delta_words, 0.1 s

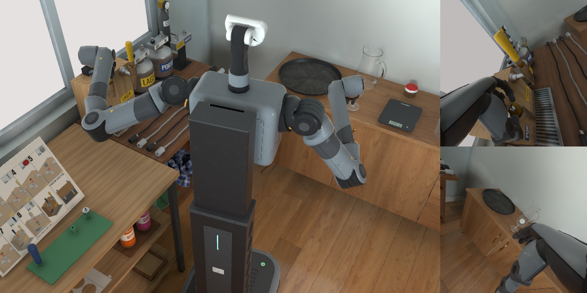R 509 1184 1491, 0 100 0, 32 0 95, 96, tips 17 -13 122, 29 106 123, 6 107 125, -18 107 121. L -489 1121 1610, 0 100 0, -4 0 -100, 16, tips 17 -24 107, 26 -69 109, 6 -44 74, -13 -40 66. Base. Camera 1395, 0 68 73, 100 1 0

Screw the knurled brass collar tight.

R right 0 L right 0 tipaway 0 close 5t500495500i499504500m500500500r500500500 B500500500
